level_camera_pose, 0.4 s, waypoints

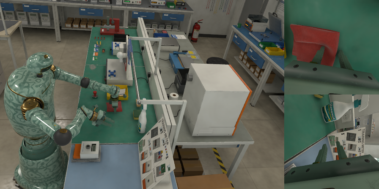R -106 1138 1215, 86 50 10, 50 -87 4, 30. L -106 1292 1551, 5 100 7, 11 6 -99, 46. Base. Camera 2107, 6 58 81, 100 -9 0
R474784554586550510550413504030 L474823638505600507511506401046 B500500500

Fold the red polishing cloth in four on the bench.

L474824638505600506511506401041
